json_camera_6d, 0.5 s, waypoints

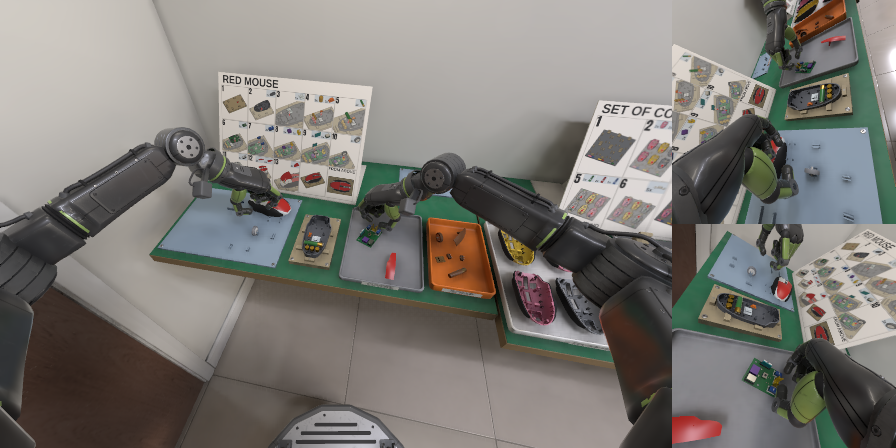R 100 2 674, -4 70 71, -81 -44 39, 7, tips 18 31 106, 18 63 108, 6 44 74, -10 40 66, -22 39 60. L -186 -31 649, -4 65 76, -91 28 -29, 17, tips 17 -24 107, 17 -70 108, 7 -43 74, -10 -40 66, -21 -39 59. Base. Head 0 48. Camera 522, 0 -67 -74
{"right": {"position": [0.100, 0.002, 0.674], "rotation": [-0.588, 0.560, -0.584, -0.808, -0.445, 0.386], "gripper": 0.007, "thumb": [0.018, 0.031, 0.106], "index": [0.018, 0.063, 0.108], "middle": [0.006, 0.044, 0.074], "ring": [-0.010, 0.040, 0.066], "little": [-0.022, 0.039, 0.060]}, "left": {"position": [-0.186, -0.031, 0.649], "rotation": [0.402, 0.702, -0.588, -0.915, 0.283, -0.288], "gripper": 0.017, "thumb": [0.017, -0.024, 0.107], "index": [0.017, -0.070, 0.108], "middle": [0.007, -0.043, 0.074], "ring": [-0.010, -0.040, 0.066], "little": [-0.021, -0.039, 0.059]}, "base": [0.000, 0.000, 0.000], "head": [-0.002, 0.836]}

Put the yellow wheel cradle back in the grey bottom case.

{"right": {"position": [0.100, 0.002, 0.674], "rotation": [-0.587, 0.560, -0.584, -0.808, -0.446, 0.385], "gripper": 0.007, "thumb": [0.017, 0.032, 0.107], "index": [0.018, 0.062, 0.107], "middle": [0.006, 0.044, 0.074], "ring": [-0.010, 0.040, 0.066], "little": [-0.021, 0.039, 0.060]}, "left": {"position": [-0.216, -0.031, 0.648], "rotation": [0.328, 0.709, -0.625, -0.945, 0.241, -0.222], "gripper": 0.017, "thumb": [0.017, -0.024, 0.107], "index": [0.017, -0.070, 0.108], "middle": [0.007, -0.043, 0.074], "ring": [-0.010, -0.040, 0.066], "little": [-0.021, -0.040, 0.059]}, "base": [0.000, 0.001, 0.000], "head": [-0.005, 0.834]}
